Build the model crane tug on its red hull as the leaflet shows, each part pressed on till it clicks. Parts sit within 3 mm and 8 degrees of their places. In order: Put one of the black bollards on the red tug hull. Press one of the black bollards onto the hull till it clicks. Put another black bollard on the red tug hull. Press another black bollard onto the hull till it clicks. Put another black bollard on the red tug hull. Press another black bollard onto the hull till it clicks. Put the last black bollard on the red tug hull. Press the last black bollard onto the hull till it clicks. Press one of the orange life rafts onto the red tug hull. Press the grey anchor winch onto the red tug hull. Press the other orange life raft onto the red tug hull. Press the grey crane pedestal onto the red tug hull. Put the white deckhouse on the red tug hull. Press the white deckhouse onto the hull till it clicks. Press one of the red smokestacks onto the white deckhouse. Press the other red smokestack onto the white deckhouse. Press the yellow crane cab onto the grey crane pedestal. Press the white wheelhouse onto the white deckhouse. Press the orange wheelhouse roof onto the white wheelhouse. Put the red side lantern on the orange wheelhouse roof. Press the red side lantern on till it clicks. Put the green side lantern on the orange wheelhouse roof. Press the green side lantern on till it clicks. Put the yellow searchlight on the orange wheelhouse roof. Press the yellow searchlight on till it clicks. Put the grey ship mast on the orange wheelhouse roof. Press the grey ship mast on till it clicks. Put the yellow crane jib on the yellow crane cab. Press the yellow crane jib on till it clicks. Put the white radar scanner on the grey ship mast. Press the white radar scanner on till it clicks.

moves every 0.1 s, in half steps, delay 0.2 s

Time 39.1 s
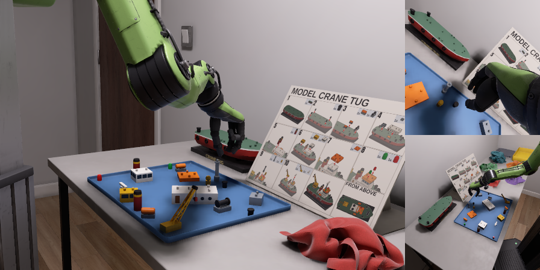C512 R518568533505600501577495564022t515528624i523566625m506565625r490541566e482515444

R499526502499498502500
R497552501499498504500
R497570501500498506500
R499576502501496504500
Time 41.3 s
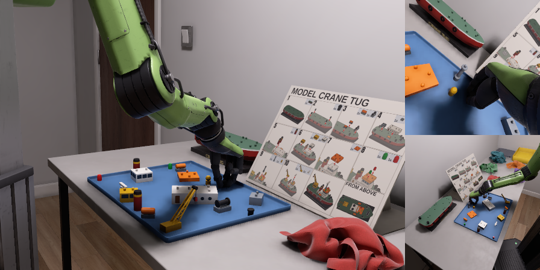C512 R517590533500600500575500566007t515534625i524558625m506556626r490541566e475520450

Rt501513497i499499499m500498498r500500497
Rt501511497i499497499m500496498
R501486503i499495499r500500497
R503460505501502498500t500507498m500495498r500500497
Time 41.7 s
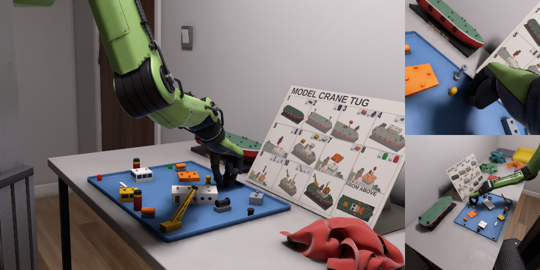C512 R517590533500600500575500566006t515536624i523558625m506555625r490541565e475520450

R509442524501504496500
R520436555501504496500r500500497
R529442583501502496500
R535452598501502496500t500509497r500501497
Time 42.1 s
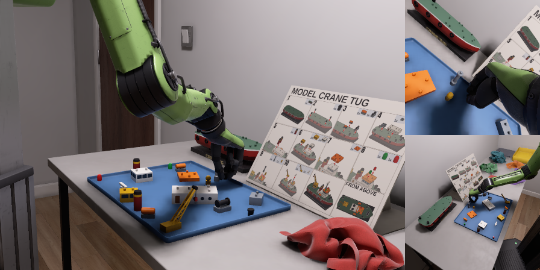C512 R518584535501600501576499565005t515536624i523557626m507555625r490541561e477519450

R534462602501500498500
R531464603500498500500
R526468606499496502500r500501498
R521474608499494502500
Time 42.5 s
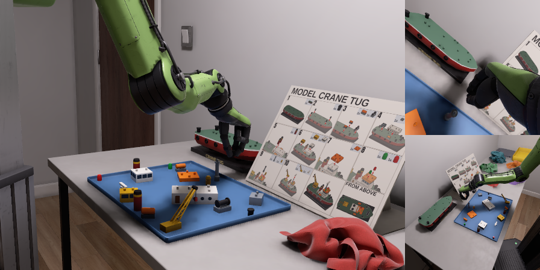C512 R525573554504600501577496564005t515536624i523557626m507555625r490542558e479520467

R514482597499492504500
R506492578499492504500
R503500549499494502500
R499502521
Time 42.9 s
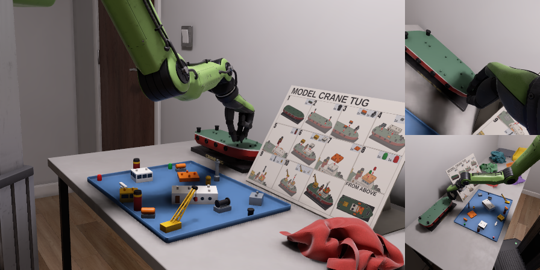C512 R529568575502600500574499567005t515536624i523557626m507555625r490542556e481517491

hold
hold
hold
R503514497t501513496i499493497m499494497
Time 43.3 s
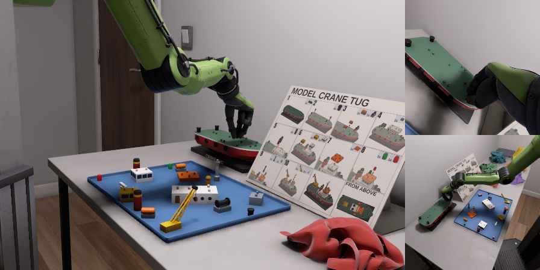C512 R529568582501600500572500569005t515536624i523557626m507555625r490543556e481515498

R506528496t501516494i499492496m499492496
R504528495t501517494i499491497m499491496r500501500
R501518498
R500510500m500493497
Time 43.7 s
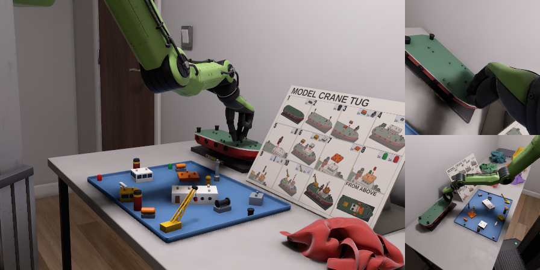C512 R530571581501600500572500569004t515536624i524556625m506554625r490543556e481515498

R500504500500502500500
hold
R500498500500500500500
Rt501512496i498493497m499495497
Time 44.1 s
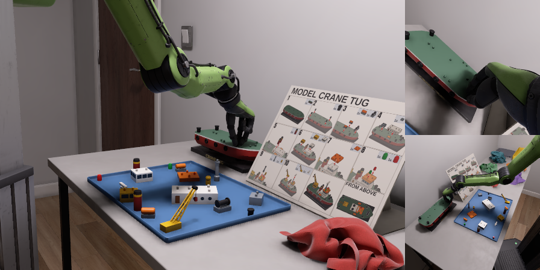C512 R530574581500600500572500569003t515537624i524556625m506554625r490543556e480515498

Rt500504499i499498499m500498499
Rt500499500i500501500m500501500
Rt500498500i500502500m500502500
Rt500497500i500503500m500503500
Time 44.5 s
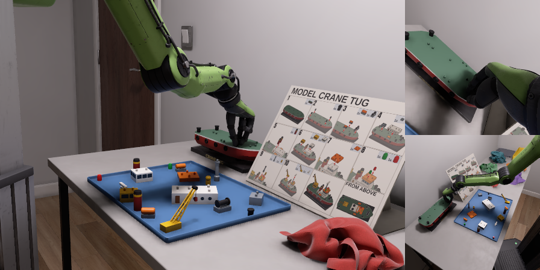C512 R530573581500600500572500569003t515537624i524557625m506554625r490543556e481515498

Rt500496500i500504500m500504500
Rt500495500i500505500m500509500r500498504
Rt500498500m500506500r500497506
Ri499502500r500497507
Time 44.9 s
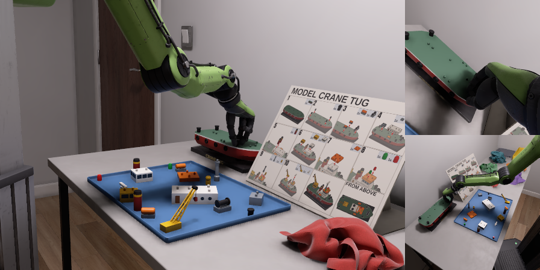C512 R530573581500600500572500569010t515533624i524560625m506557625r490543556e481515498

Rt501500500i499500500r500499506
R499498502r500500504
R500482500500502500500
R502466501500504500500r500500501
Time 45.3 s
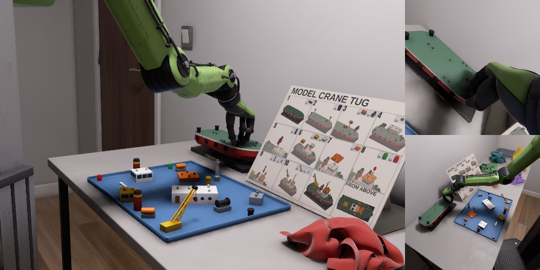C512 R530573581500600500573500569017t515531624i524564625m506563625r490540563e481515498

R516472509500504500500r500500501
R528490518500504500500
R524502516
R512506508
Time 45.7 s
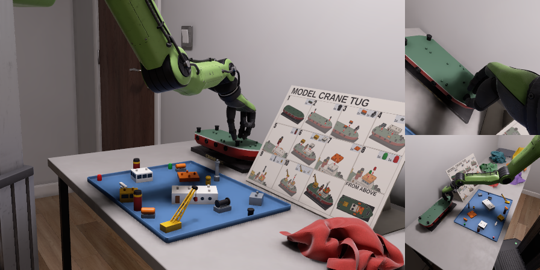C512 R531569582500600500574500567017t515531624i524563625m506563625r490540565e482514498

R503508499
R499508496
R498510493
R500514494t499499501
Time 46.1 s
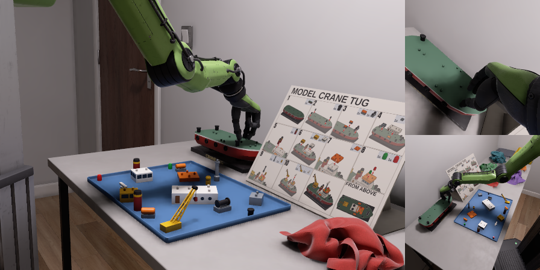C512 R534570584500600500575500567017t515531624i524563625m506563625r490540566e483512502

R500518494t499498501
R501522492t499497501
R501526490
R501528490t500495501
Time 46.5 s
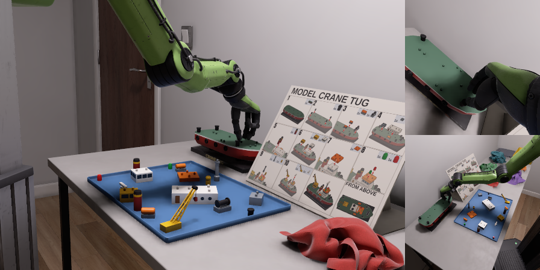C512 R534570584501600501575499567015t515533624i524563625m506563625r490540566e483512502

hold
R503528491t500494502
Rt500493502
Rt500492502
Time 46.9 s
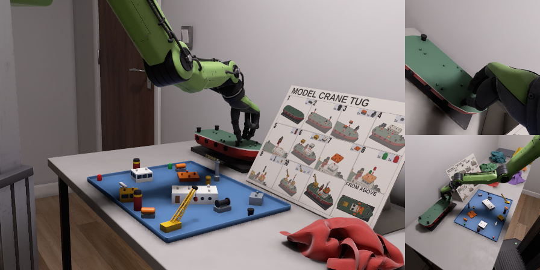C512 R534570584501600501574499567014t515534623i524563625m506563625r490540566e483512502

R503526491t500492502
R504508495t500492503
R504488501t500491503
R504464501498502499500
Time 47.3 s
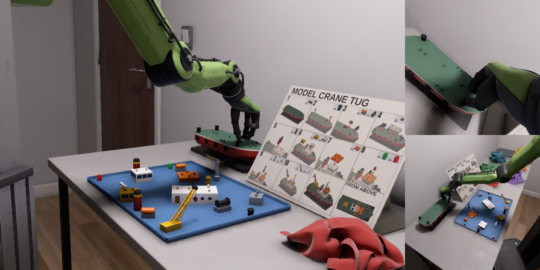C512 R534570584500600501575499567015t515533624i524563625m506563625r490540566e483512502

R502438501t500497500
R499416497499502496500t500504499
R499400497499502496500t500505498
R500392500497502497500
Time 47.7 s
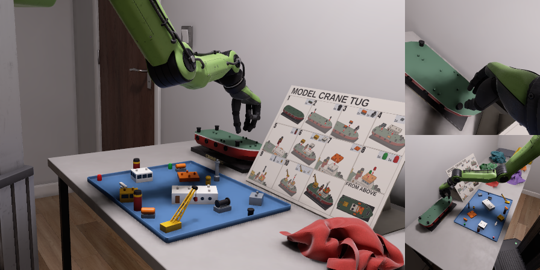C512 R534562584501600500575500566023t515525626i524563625m506563625r490540566e484512501

R499392502497502497500t500502499
R501392496499504497500
R505398485499508497500
R522420459504516493500
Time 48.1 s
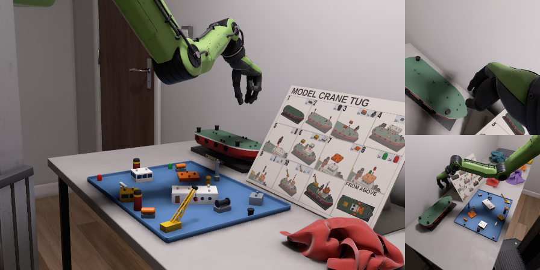C512 R534539584504600499576498565018t515530624i524563625m506563625r490540566e487510501

R542446436511522487500
R555478417512522483500
R559498410513520481500
R555510404511516478500
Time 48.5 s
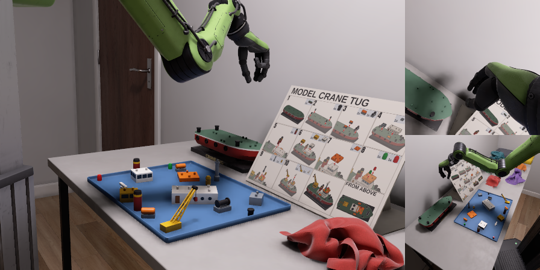C512 R542524572513599504584487553018t515530624i524563625m506563625r490540566e495508492

R546516404509510478500
R532524401507502479500
R520528399506494483500
R504534404502488486500
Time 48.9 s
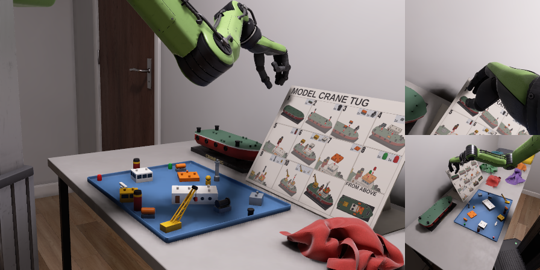C512 R552526555526596509585473545018t515530624i524563625m506563625r490540566e502506472

R488536414498482493500
R471544421494476500500
R459550427491474510500
R450556429486476517500
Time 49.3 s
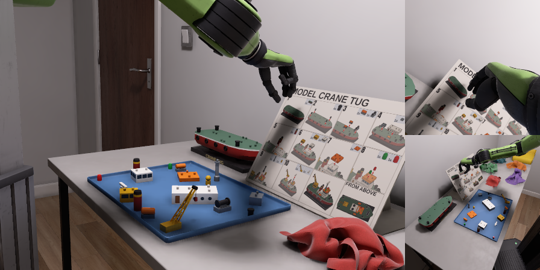C512 R553533535533594513577466553018t515530624i524563625m506563625r490540566e510491444

R444560427483478520500
R445562423480482523500
R450560421478486522500
R459558419477492520500
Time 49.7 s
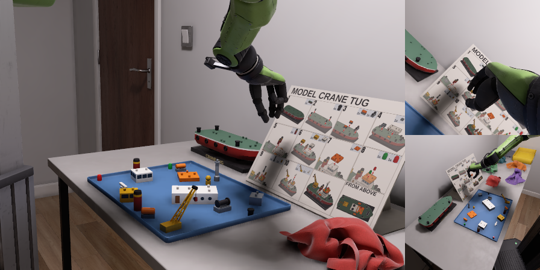C512 R542545521521598508570480569018t515530624i524563625m506563625r490540566e518469435

R466556417477496518500
R474556413478498516500
R479556411480500515500
R485558417489502513500
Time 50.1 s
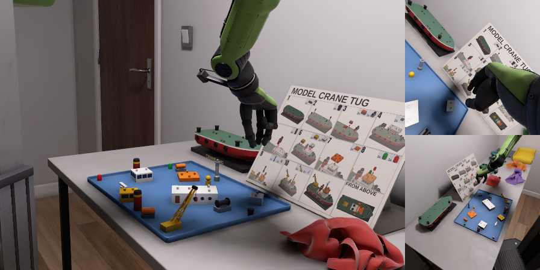C512 R533557504507600493567500574018t515530624i524563625m506563625r490540566e522457437

R488562429500504513500
R492560453510504509500
R495554477513504504500
R496534494510502501500
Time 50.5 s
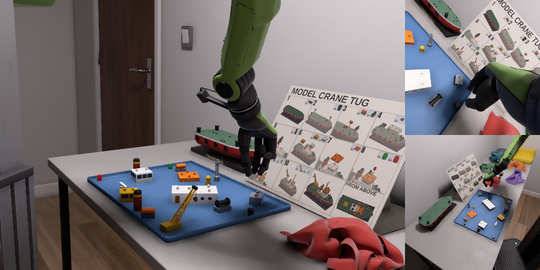C512 R530570487497599489568510573018t515530624i524563625m506563625r490540566e518461429

R497514501
hold
hold
R499526497505500497500
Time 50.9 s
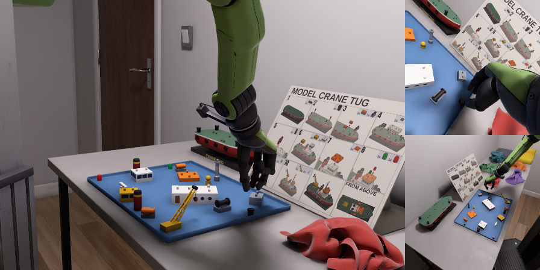C512 R529576486496600495568507573018t515530624i524563625m506563625r490540566e508472421

R499552497508500496500t501505499i500497499m500498499r500500499
R497560497508500494500t501500500i500499500m499500500r500499500
R497552501506500496500t501505499i500497499m500498499r500500499
R499542502503500497500t500499501i500501501m500500501r500500501
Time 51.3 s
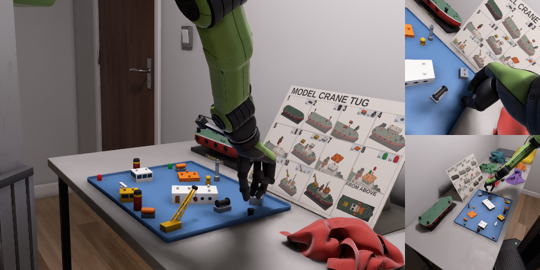C512 R529584485498600499568502573014t515532624i524561625m506562625r490540566e499483418

R499530502i500501500
hold
R500504500
R500500500500500500500
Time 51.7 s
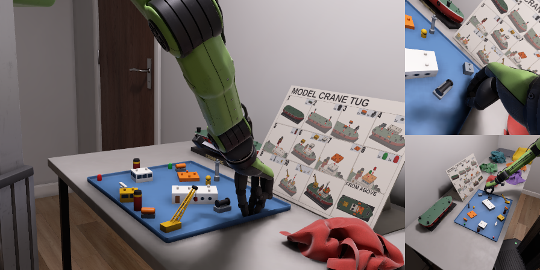C512 R529590486500600500568500573015t515532625i524562625m506562626r490540566e493490419

hold
Rt500505500i500497501m500495500
Rt500506500i500496501m500494500
Rt500506500i500495500m500494500
Ri500493499
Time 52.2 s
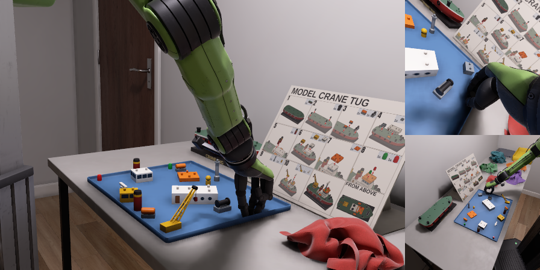C512 R529590486500600500568500573015t515532625i524562625m506562626r490540566e492491419

Rt499501499i500493499m500499499
Rt499503499i500497500m500497499
Rt500508497i499499499m500495498r500500499
Rt502513496i499499498m500494497r500500497
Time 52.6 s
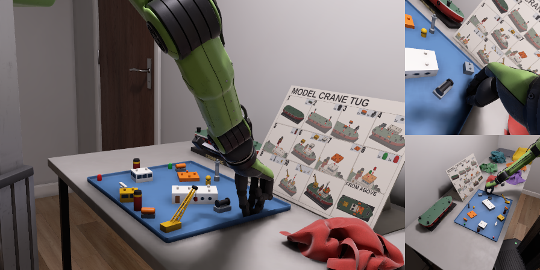C512 R529590486500600500569500573007t515535625i524556626m506558626r490540566e492491419

R500496500t502513496i499497498m500494497
R502474501499500502500r500500497
R503450505497500503500t500511497r500500497
R503440524497502501500t500510497
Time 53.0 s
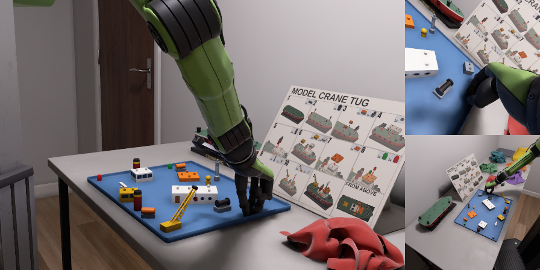C512 R529590486500600500568500573005t516537624i524556625m507557626r490540564e493491419

R501446547501502498500r500500497
R501460574505504491500
R500474597508506488500r500501497
R497478606509506486500
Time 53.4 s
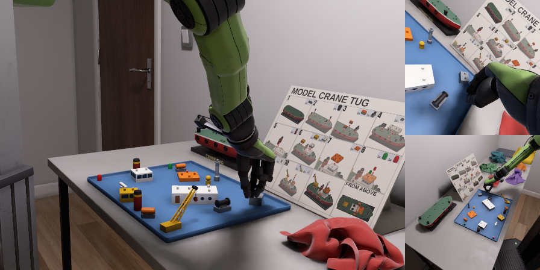C512 R530578492500600500569500572005t516537625i524556625m507557626r490540560e501483420

R493476609508504488500
R489472610506502489500r500501498
R488470608501500490500
R488466608499498491500
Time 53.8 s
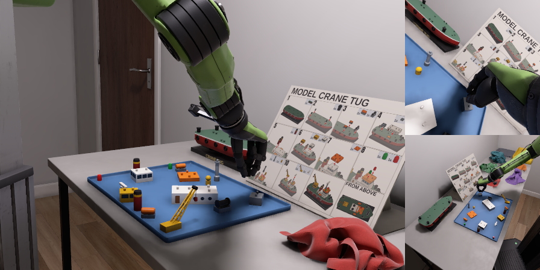C512 R529574511508600505572491569005t516537625i524556625m507557626r490541558e495496426

R486464607496496494500r500501499
R490466608491494495500
R496470608489492496500
R508478610489494501500
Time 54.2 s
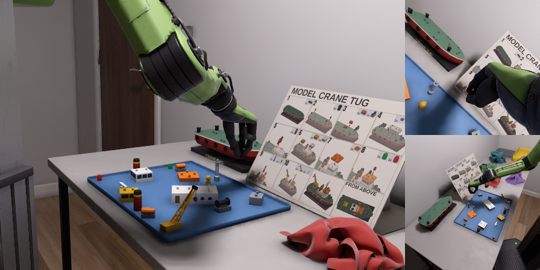C512 R527567534514599504570487570005t516537624i524556625m507557626r490542556e487511442

R519486609491496503500
R533494605492498504500
R543498600496500505500
R550500597500506506500
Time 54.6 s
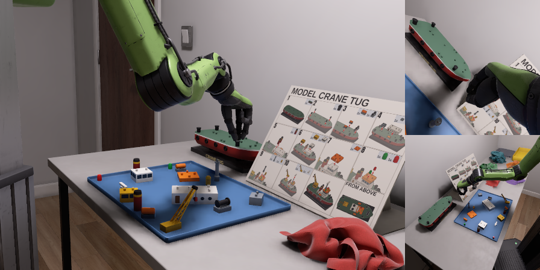C512 R528563556514599497567493574004t516537624i524556625m507557626r490543556e482519469

R553500589504508508500
R552500580506510508500
R548498573506512508500
R538494563506512508500
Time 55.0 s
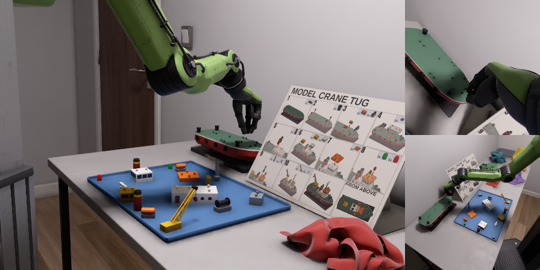C512 R538563579508600495570497571004t516537624i524556625m507557626r490543556e486511500

R532490550506510508500
R518494527505506504500
hold
hold
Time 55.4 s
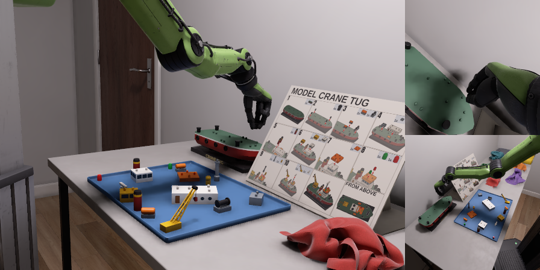C512 R545562592502600498575500566004t516537624i524556625m507557626r490543556e489501514

R501498498
R501502498t499512496i499495498m499493497
R501524498t500517494i498493498m499490496
R502548494501502503500t500518494
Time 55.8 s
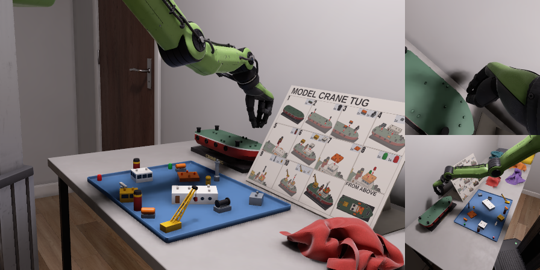C512 R546562592502600499575499566004t516537624i524556625m507557626r490543556e489502514

R501550496i498493498
R501540498501500503500i499492497m499490495
R500526500
R501518498
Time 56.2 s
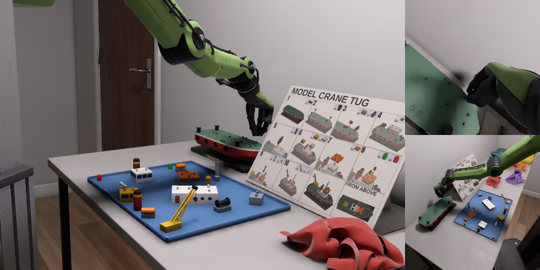C512 R546569591501600500576500565004t516538624i523556626m506557626r490543556e489500516

hold
hold
R501502498
hold
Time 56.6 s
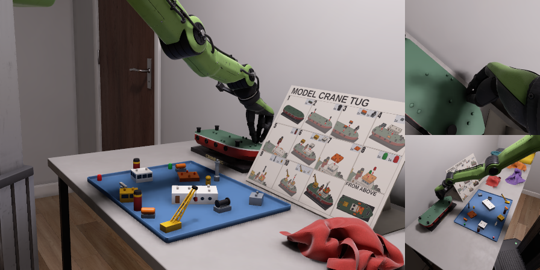C512 R546573591500600500575500566002t516538624i524555625m506557626r490543556e489498518

R500500500t500515495m500491496
R500490500t499513495i498494498m500492496
R500482500t499512495i498495498
R500484500t499511496i498496498m500493497
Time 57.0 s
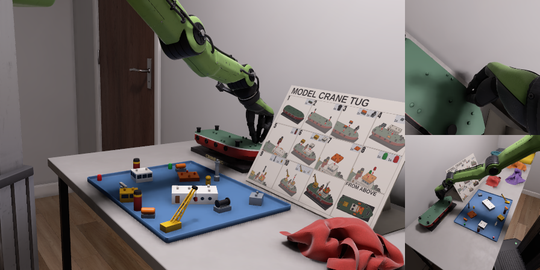C512 R546573591500600500575500566002t516538624i524555625m506557626r490543556e489498518

hold
R500500500500500500500t499510497i499496499
Rm500494497
Rt499512496i499495498m500492496
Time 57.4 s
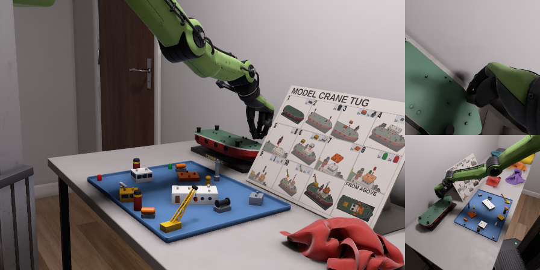C512 R546570591500600500576500565003t516538624i524556625m506557626r490543556e489499516

R499506504500498500500t500517494i498493497m499490495
R496514505
R494516504500498500500
R497512501
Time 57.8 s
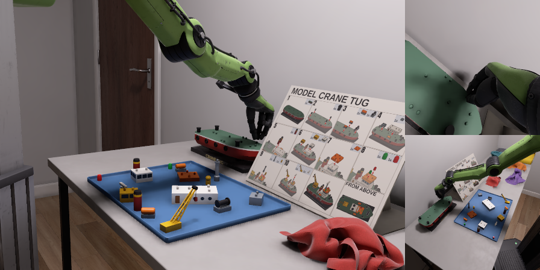C512 R546571591500600500575500566003t515538624i524555625m506557626r490543556e489499517

R500506500
hold
hold
R499500502
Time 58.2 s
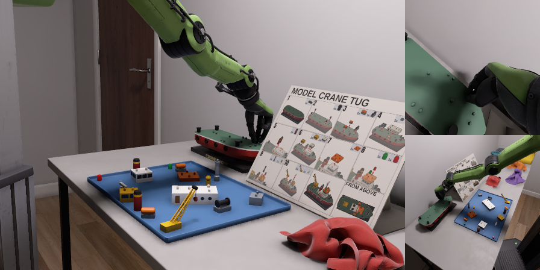C512 R546574592500600500575500567002t515538624i523555625m505556625r490543556e489497519

hold
hold
hold
hold
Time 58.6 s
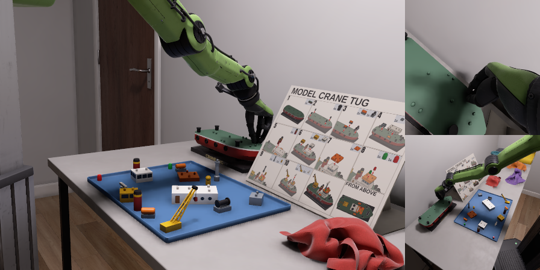C512 R546574592500600500575500567003t515538624i523555625m505556625r490543556e489497519

R499500502500500500500t500509497i500496499m500495498
Rt500501500i500499500m500499500
Rt500498500i500502500m500502500
Rt500498500i500503500m500503500
Rt500497500i500504500m500504500
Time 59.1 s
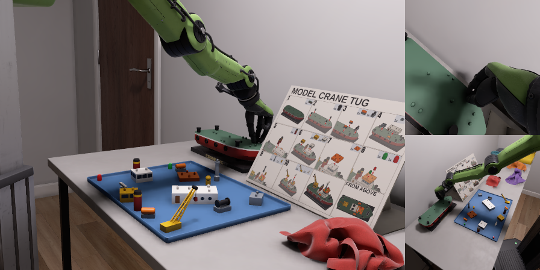C512 R546574592500600500575500567005t515537625i524556625m505557626r490543556e489496520

Rt500495500i500506500m500506500r500499502
Rt500495499i500504500m501504499r500499505
Ri500503500r500499505
Rt500499500m501500500r500499505
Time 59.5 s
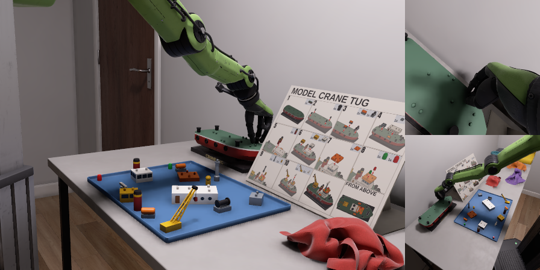C512 R546574592500600500575500567014t515532625i524561625m505562626r490542557e489496520

Rr500499505
R501490498500502500500r500499505
R501472498500504500500
R508466502
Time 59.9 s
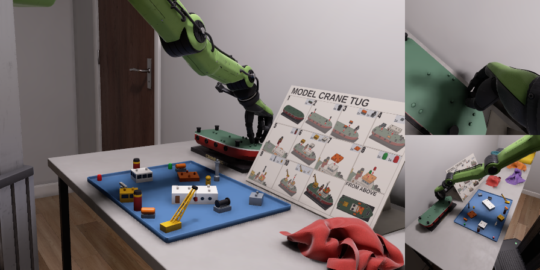C512 R546574592500600500575500566018t515530625i524563625m506563625r490541564e489496520

R520480511501500498500
R528494518
R521502513503498499500
R508504507
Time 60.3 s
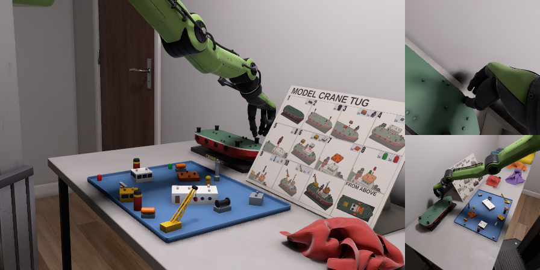C512 R548569593501600500576499565017t515530625i524563625m506563625r490541566e490497519

R501508498
R499506496
R497510495501500498500
R497514495
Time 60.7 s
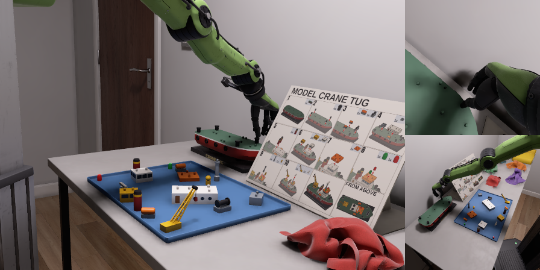C512 R550570594501600502575498566017t515531625i524563625m506563625r490541566e493488525

R496518492500500500500t499499500
R497522491t499498500
R497526489
R497528489t499496501
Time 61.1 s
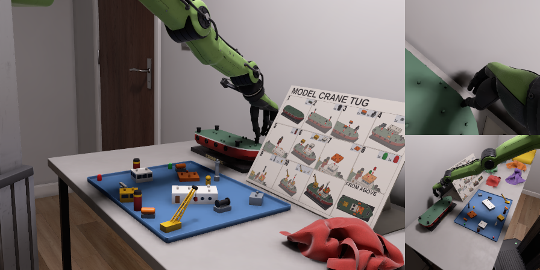C512 R550570594502600503575497566015t516533624i524563625m506563625r490541566e492488525

R497528489498500499500t499496501
Rt499494502
R499528489
Rt499493502
